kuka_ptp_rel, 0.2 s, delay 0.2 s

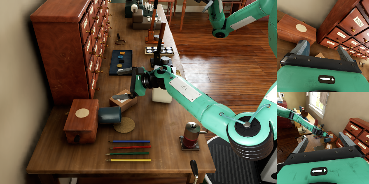R joints 36 31 -17 132 -102 66 -28, 493 -68 455, 34 91 -23, 89 -24 37, 110. L joints 50 45 -69 99 -4 -49 -77, 747 233 179, 93 -6 -37, 11 -90 41, 110. Torso joints 682. Camera 507 956 723, 16 -78 -61, -97 -22 2

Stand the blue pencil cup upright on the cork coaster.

R: PTP_REL {A1 0.13, A2 -0.01, A3 0.00, A4 -0.02, A5 0.02, A6 0.06, A7 0.09}
L: PTP_REL {A1 2.33, A2 -0.33, A3 -4.10, A4 -0.76, A5 2.08, A6 -4.48, A7 -3.77}
